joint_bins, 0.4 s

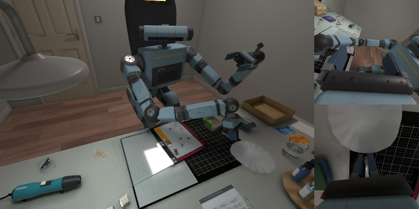R joints 65 8 -56 71 39 -91 -138, 763 -34 41, 39 4 -92, 10 -100 0, 11. L joints 54 17 -14 102 -67 82 -11, 555 125 349, -19 -98 -7, -93 16 34, 94. Torso joints 97. Camera 986 -672 595, -69 46 -56, 55 84 2

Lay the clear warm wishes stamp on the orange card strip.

135 146 138 154 138 104 134 26 128 128 128 128 128 128 128 255 128
